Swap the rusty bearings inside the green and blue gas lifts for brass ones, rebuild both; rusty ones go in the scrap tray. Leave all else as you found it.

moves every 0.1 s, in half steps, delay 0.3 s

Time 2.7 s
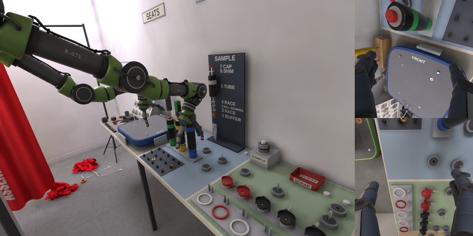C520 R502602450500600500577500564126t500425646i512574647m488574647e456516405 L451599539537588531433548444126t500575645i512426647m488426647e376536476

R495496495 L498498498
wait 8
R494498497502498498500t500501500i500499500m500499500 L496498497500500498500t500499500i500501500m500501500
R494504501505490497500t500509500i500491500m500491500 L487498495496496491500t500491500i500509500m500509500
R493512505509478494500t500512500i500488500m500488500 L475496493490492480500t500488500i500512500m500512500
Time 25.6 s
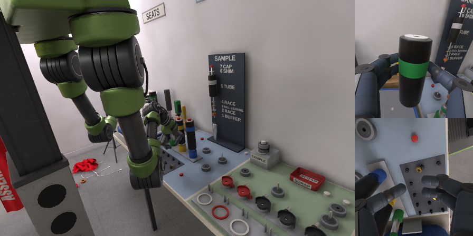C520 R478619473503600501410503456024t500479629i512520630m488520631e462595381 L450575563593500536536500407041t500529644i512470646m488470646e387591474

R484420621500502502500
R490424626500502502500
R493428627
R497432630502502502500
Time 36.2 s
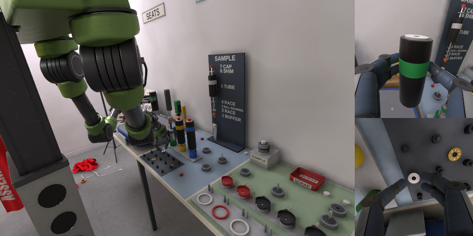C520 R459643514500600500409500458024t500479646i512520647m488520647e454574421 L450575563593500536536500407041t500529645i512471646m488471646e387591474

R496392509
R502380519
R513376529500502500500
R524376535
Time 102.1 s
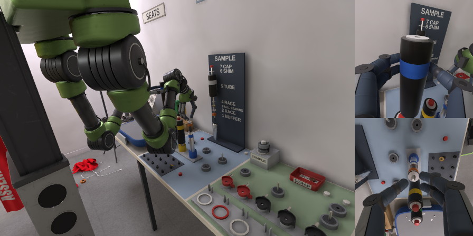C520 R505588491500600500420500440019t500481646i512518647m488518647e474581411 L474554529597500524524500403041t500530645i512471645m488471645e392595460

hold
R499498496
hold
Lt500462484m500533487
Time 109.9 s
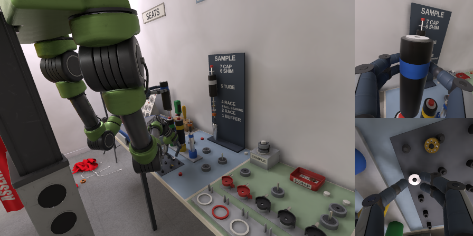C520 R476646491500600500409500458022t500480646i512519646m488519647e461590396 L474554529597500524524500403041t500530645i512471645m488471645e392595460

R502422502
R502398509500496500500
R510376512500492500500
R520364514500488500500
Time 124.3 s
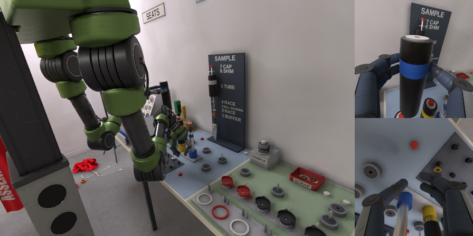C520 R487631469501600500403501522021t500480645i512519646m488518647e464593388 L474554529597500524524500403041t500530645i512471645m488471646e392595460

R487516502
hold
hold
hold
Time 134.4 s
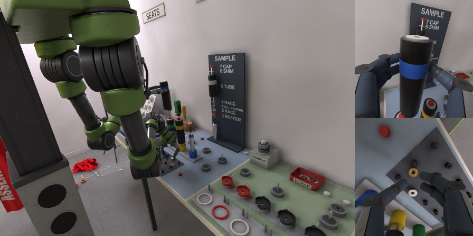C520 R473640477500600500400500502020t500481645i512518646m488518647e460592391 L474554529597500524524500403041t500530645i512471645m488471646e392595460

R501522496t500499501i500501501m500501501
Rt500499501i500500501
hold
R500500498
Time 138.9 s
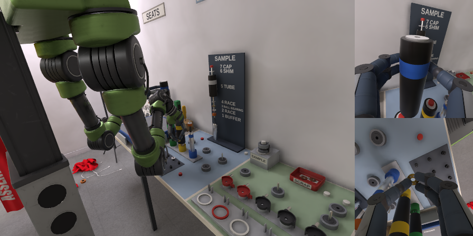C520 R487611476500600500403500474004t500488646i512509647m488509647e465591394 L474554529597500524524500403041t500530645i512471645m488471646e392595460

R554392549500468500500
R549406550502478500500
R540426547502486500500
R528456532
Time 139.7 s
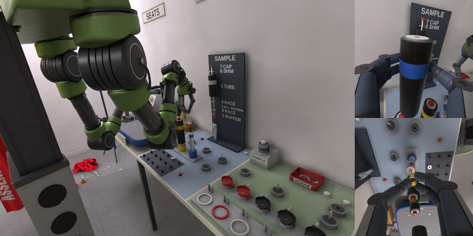C520 R504577490500600500420500440004t500488646i512509647m488509647e475578416 L474554529597500524524500403041t500530645i512471645m488471646e392595460

hold
R499518496
R497538495
R497554495
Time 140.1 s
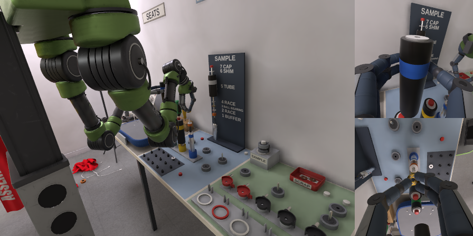C520 R505577491500600500420500440004t500488646i512509647m488509647e476577416 L474554529597500524524500403041t500530645i512471645m488471646e392595460

R497558495
R498554498
R498546498
R498538498
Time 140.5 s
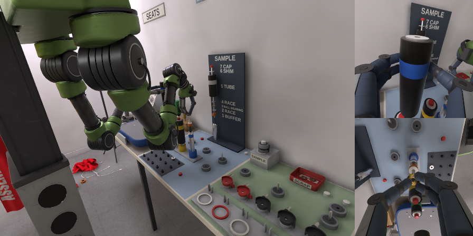C520 R505583491500600500420500440004t500488646i512509647m488509647e475579414 L474554529597500524524500403041t500530645i512471645m488471646e392595460

R499530496
R499520496
hold
hold
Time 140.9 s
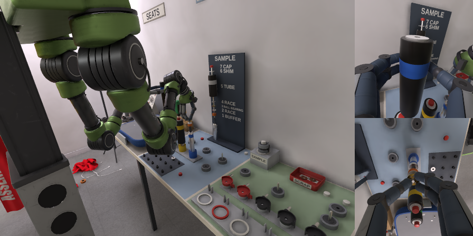C520 R505590491500600500420500440004t500488646i512509647m488509647e474581410 L474554529597500524524500403041t500530645i512471645m488471646e392595460

hold
hold
R501502496
Rt500505498i500497498m500497498 Lt500461481
Rt500497499i500505499m500505499
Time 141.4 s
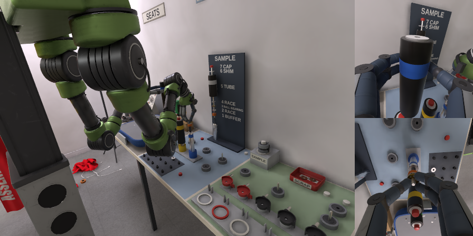C520 R505592491500600500420500440004t500488646i512510647m488509647e474582409 L474554529597500524524500403041t500530645i512471645m488471646e392595460

Rt500492500i500510499m500510499
R498496498t500490501i500510500m500511500
R498490498t500491500
R498482498t500495500m500503500
R501472496t500499500i500501500m500501500
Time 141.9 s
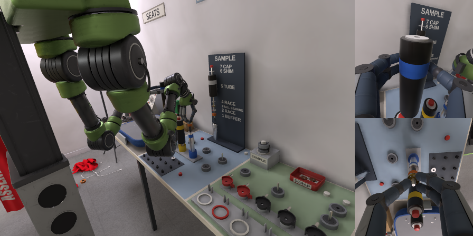C520 R505593491500600500420500440010t500485645i512513646m488513646e474582409 L474554529597500524524500403041t500529644i512471645m488471646e392595460

R501460496t500501500
R498450498
R485456501t500501500
R469472504500502500500
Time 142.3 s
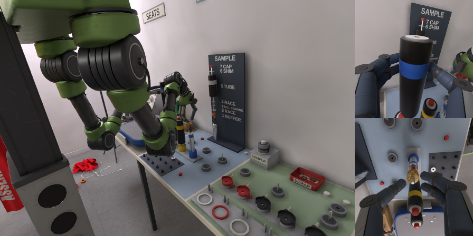C520 R505591491500600500420500440026t500477645i512520647m488520647e474582410 L474554529597500524524500403041t500529644i512471645m488471646e392595460

R442508507500504500500
R420542511500508500500
R411576509500512500500
R409596507500516500500
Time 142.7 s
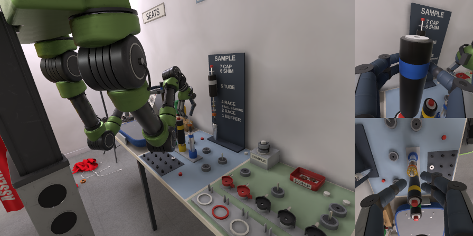C520 R503584492500600500420500440024t500478645i512520647m488520647e474580413 L474554529597500524524500403041t500529644i512471645m488471646e392595460

R418610500500518500500
R425618496500518500500
R438626492500518500500
R448630486500516500500
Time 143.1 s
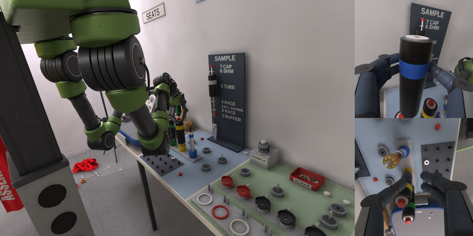C520 R490594494500600500417500445024t500479645i512520647m488520647e467582410 L474554529597500524524500403041t500529644i512471645m488471646e392595460

R461630482500514500500
R472626478502512500500
R483606480
R493582484
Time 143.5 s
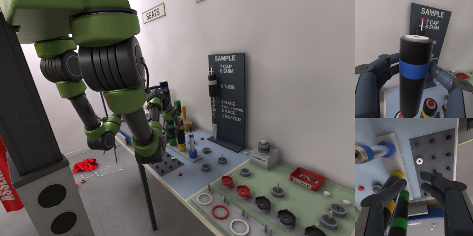C520 R479614493500600499411500454024t500479645i512520647m488520647e462586404 L474554529597500524524500403041t500529644i512471645m488471646e392595460

R498548489
hold
hold
hold
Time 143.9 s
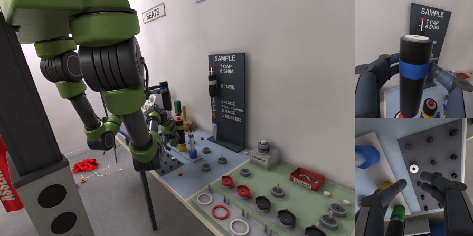C520 R476632491500600500409500458024t500479645i512520647m488520647e461589398 L474554529597500524524500403041t500529644i512471645m488471646e392595460

hold
R500514498500502500500t500503500i500497500m500498500
R500530498500504500500t500503499i500498499m500497499
R500544498500506500500t500502500i500498500m500498500
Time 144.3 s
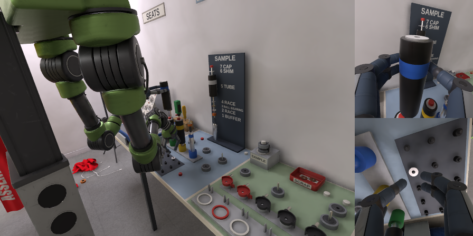C520 R476635490500600500409500458024t500479645i512520647m488520647e461590397 L474554529597500524524500403041t500529644i512471645m488471646e392595460

R500548498t500503499i500498499m500497499
R501544496500504500500t500499500i500501500m500501500
R501536496t500503499i500498499m500497499
R501522496t500499501i500501501m500501501
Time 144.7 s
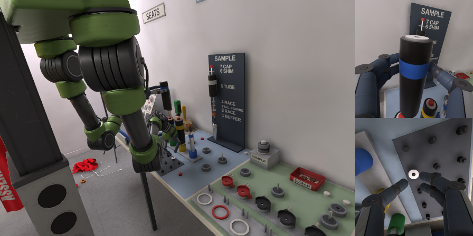C520 R476639490500600500408500460020t500481645i512518646m488518646e461590397 L474554529597500524524500403041t500529644i512471645m488471646e392595460

Rt500503500i500498500m500498500
R500504498t500506498i500495499m500495499
Rt500499500i500500501m500501500
Rt500497501i500502501
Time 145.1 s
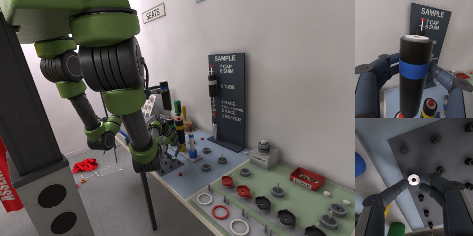C520 R476646490500600500408500462018t500482645i512518646m488517646e461590397 L474554529597500524524500403041t500529644i512471645m488471646e392595460

Rm500503501
Rt500503501i500495500m500496501
R498496498i500495500m500496500
Rt500505500i500494500m500495500
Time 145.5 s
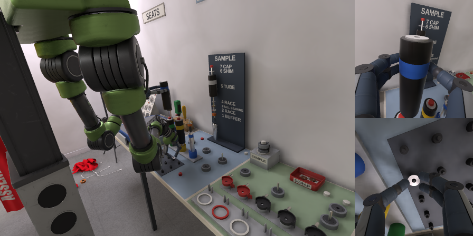C520 R476646490500600500408500462017t500483645i512517647m488517646e461589397 L474554529597500524524500403041t500529644i512471645m488471646e392595460

Rt500505500i500495500m500494500
Rt500505500i500495500
Rt500505500i500494500m500495500
Rt500502499i500498499m500498499
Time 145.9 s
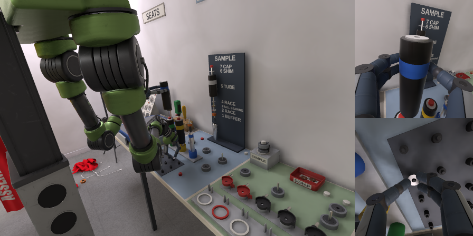C520 R476646490500600500408500462008t500487646i512512647m488513647e461589397 L474554529597500524524500403041t500529644i512471645m488471646e392595460

Rt500506497i500495497m500495497
Rt500510495i500492496m500492496
Rt500512495i500491496m500491496
hold
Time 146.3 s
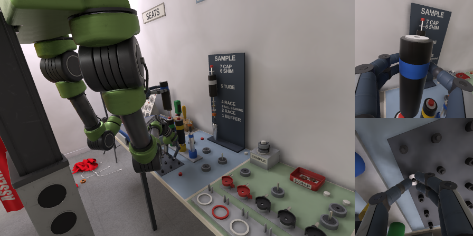C520 R476646490500600500408500462005t500488646i512510648m488510647e461589397 L474554529597500524524500403041t500529644i512471645m488471646e392595460

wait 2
R500494498
R500488498
R498478498
R498466498
R498454498
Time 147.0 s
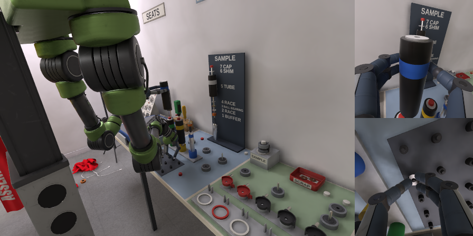C520 R476646490500600500408500462005t500489646i512510647m488511647e461589397 L474554529597500524524500403041t500529644i512471645m488471646e392595460

R501436494
R503418486500498500500
R510398482500494500500
R516382479500490500500
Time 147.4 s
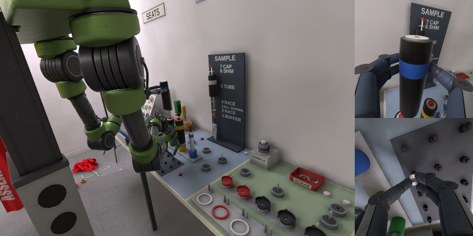C520 R475640490500600500408500461005t500489646i512510647m488510647e461589397 L474554529597500524524500403041t500529644i512471645m488471646e392595460

R526372481500486500500
R534370484500484500500
R543370488500482500500
R551372492500482500500
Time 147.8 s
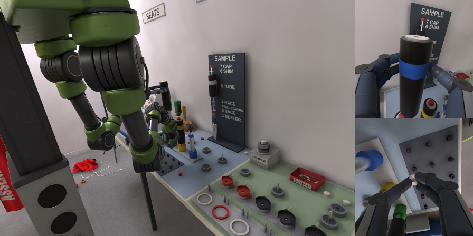C520 R477624488500600500409500458005t500489646i512510647m488510647e461590397 L474554529597500524524500403041t500529644i512471645m488471646e392595460

R558374497500482500500
R565378502500482500500
R570382508500484500500
R577388511500486498500
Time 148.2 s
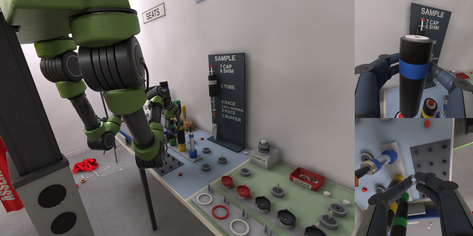C520 R484604487500600500413500450005t500489646i512510647m488510647e464588400 L474554529597500524524500403041t500529644i512471645m488471646e392595460

R577400513500488498500
R572416516
R558442514
R539472510
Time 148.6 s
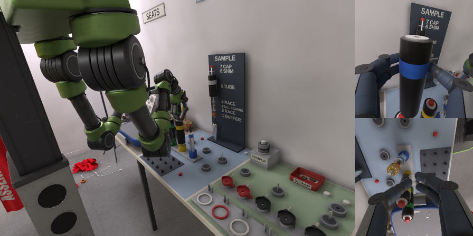C520 R495585489500600500418500442005t500489646i512510647m488510647e469583409 L474554529597500524524500403041t500529644i512471645m488471646e392595460

R522494502
R508502500500500500500
hold
hold
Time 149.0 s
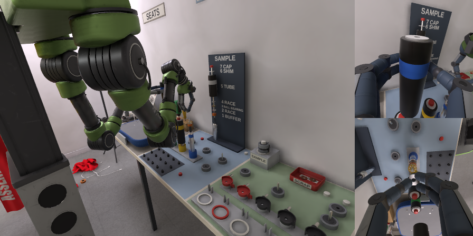C520 R505577491500600500420500440005t500489646i512510647m488510647e475577416 L474554529597500524524500403041t500529644i512471645m488471646e392595460

hold
R499518496
R499536496
R499552494
R499554496
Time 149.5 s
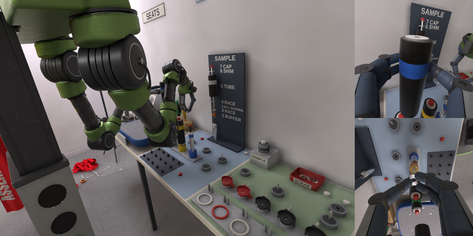C520 R505577491500600500420500440005t500489646i512510647m488510647e475577416 L474554529597500524524500403041t500529644i512471645m488471646e392595460

R499550496
R499544496
R499536496
R499530496
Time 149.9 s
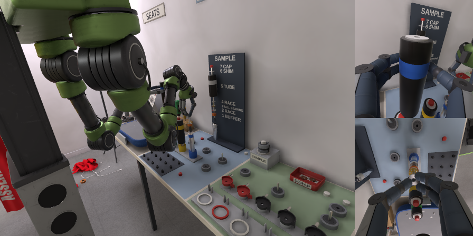C520 R505585491500600500420500440005t500489646i512510647m488510647e475579413 L474554529597500524524500403041t500529644i512471645m488471646e392595460

R499520496
hold
hold
hold
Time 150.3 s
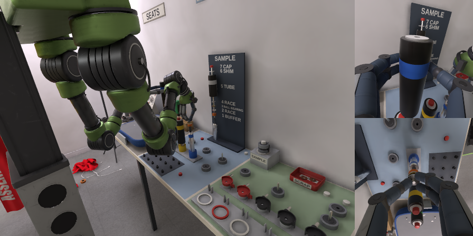C520 R505591491500600500420500440005t500489646i512510647m488511647e474582410 L474554529597500524524500403041t500529644i512471645m488471646e392595460

hold
R500500498t500510495i500492496m500492496
Rt500502497i500499498m500499498
Rt500493499i500507499m500507499
Rt500490500i500510500m500509500
